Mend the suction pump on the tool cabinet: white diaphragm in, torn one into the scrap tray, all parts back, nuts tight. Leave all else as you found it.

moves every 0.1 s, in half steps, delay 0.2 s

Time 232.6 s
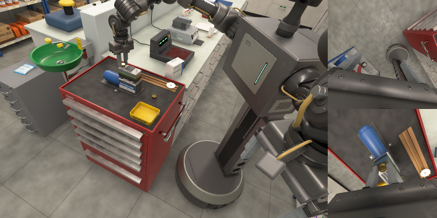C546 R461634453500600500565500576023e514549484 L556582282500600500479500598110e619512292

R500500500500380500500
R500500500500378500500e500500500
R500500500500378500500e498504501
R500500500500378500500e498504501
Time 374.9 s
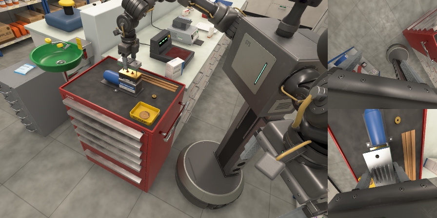C546 R470632448500600500544500590058e515548489 L556582282500600500479500598110e619512292

hold
R501498502
R501502502
R503506501500498500500
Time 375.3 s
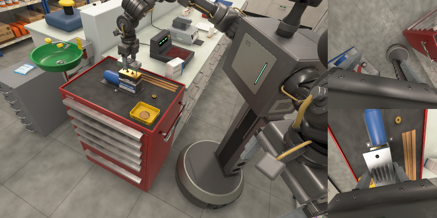C546 R470632448500600500544500590058e515548489 L556582282500600500479500598110e619512292

R503508501
R500508500
R500508500
R502510499
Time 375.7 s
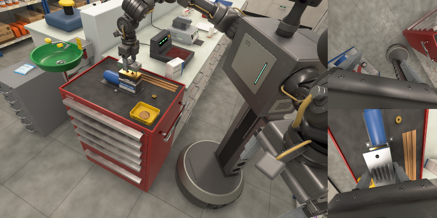C546 R470634448500600500543500590058e514549490 L556582282500600500479500598110e619512292

R503510501
R501508502
R500508500
R500508500
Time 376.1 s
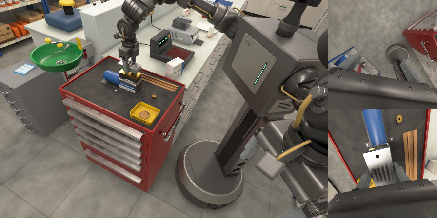C546 R470636448500600500543500590058e514551490 L556582282500600500479500598110e619512292

R502510499
R502508499
R500508500
R501508502
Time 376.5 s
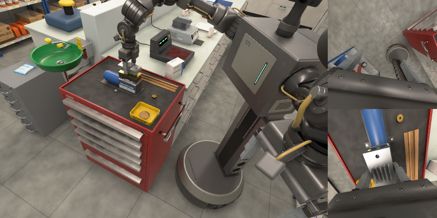C546 R470638448500600500543500590058e513552490 L556582282500600500479500598110e619512292

R501510502
R502510499
R500510500
R500508500
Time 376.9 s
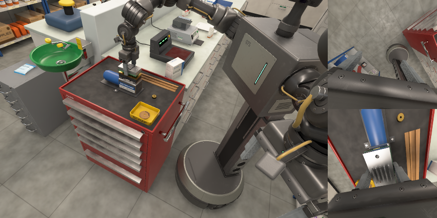C546 R470641448500600500544500590058e513554490 L556582282500600500479500598110e619512292

R501508502
R502506499
R502504499
hold
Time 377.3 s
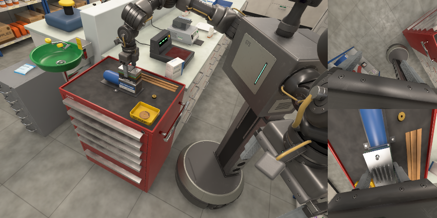C546 R470643448500600500544500590058e512555490 L556582282500600500479500598110e619512292

hold
R503502501499500498518
hold
hold
